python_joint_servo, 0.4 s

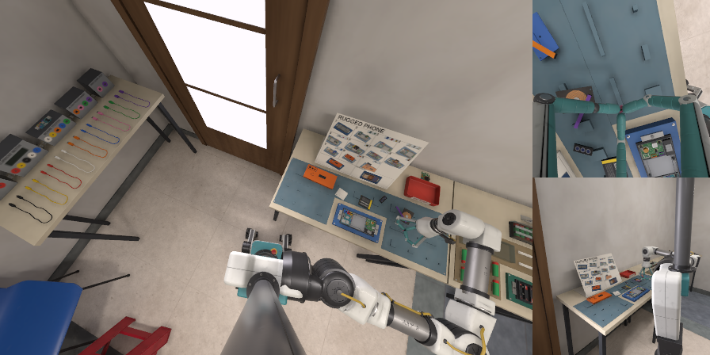R joints 111 112 -100 96 -96 94 47, 293 -646 31, 0 -1 -100, -45 89 -1, 6, tips 0 -9 167, 8 4 167, -9 5 167. Torso joints 273. Base. Camera 118 -4 949, 36 6 -93, 15 -99 -1
arm.servo_j([1.939, 1.954, -1.746, 1.668, -1.678, 1.644, 0.822])
arm.gripper.move(0.006)
arm.move_thumb(0.000, -0.009, 0.167)
arm.move_index(0.008, 0.004, 0.167)
arm.move_middle(-0.009, 0.005, 0.167)
torso.move(0.273)
base.move(0.000, 0.000, 0.000)

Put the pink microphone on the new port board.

arm.servo_j([1.940, 1.897, -1.791, 1.969, -1.646, 1.635, 1.346])
arm.gripper.move(0.003)
arm.move_thumb(0.000, -0.008, 0.167)
arm.move_index(0.006, 0.004, 0.166)
arm.move_middle(-0.007, 0.004, 0.166)
torso.move(0.272)
